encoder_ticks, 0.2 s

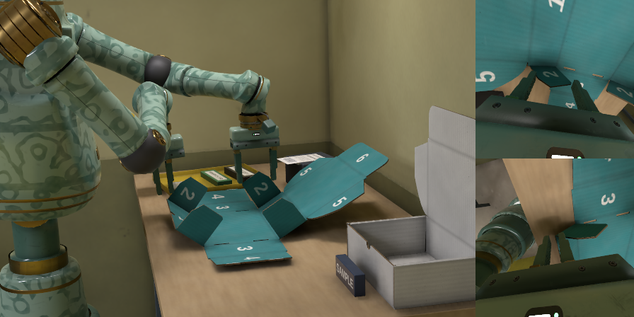R joints 41 -5 -76 95 81 -132 42, 294 94 922, 7 1 -100, 100 -1 7, 17. L joints 64 16 -74 71 94 -105 -6, 514 91 933, 1 0 -100, -100 0 -1, 70. Torso joints 434. Base. Camera 160 -1712 1377, 17 96 -21, 98 -18 -5
2512,1995,1183,3126,2971,540,2531,17,2775,2229,1206,2853,3113,857,1984,70,434,0,0,2048

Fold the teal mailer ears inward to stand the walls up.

2528,1998,1166,3133,2902,551,2524,18,2772,2256,1196,2922,3138,832,2036,69,433,0,0,2048
